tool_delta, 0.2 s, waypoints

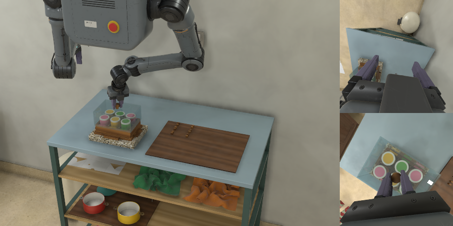R -260 1109 2014, -14 94 32, 92 0 39, 25. L -502 1011 2267, 1 100 0, 29 -1 96, 94. Base. Camera 1288, 0 50 87, 100 0 0

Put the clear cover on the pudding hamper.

R499499504500500500489 L500500500 B500500500
